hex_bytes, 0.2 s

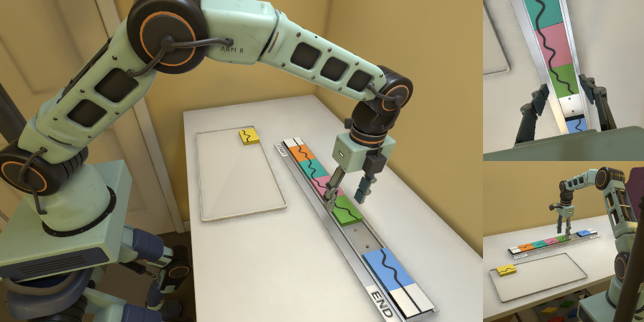R 235 467 406, 0 100 0, 97 0 26, 72. Base. Camera 526, -2 64 77, 100 4 0

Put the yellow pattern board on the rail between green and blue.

9217A17748008008007A6800800800
